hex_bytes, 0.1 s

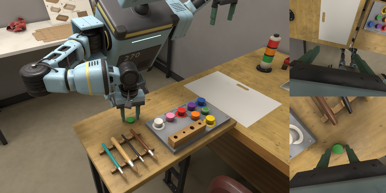R -61 590 652, -1 100 -1, -97 -1 -24, 48. L 353 294 991, 0 100 0, -83 0 -56, 110. Base. Camera 610, 0 59 80, 100 0 0

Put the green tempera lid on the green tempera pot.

801801813800800800901800800800800800800000800800800
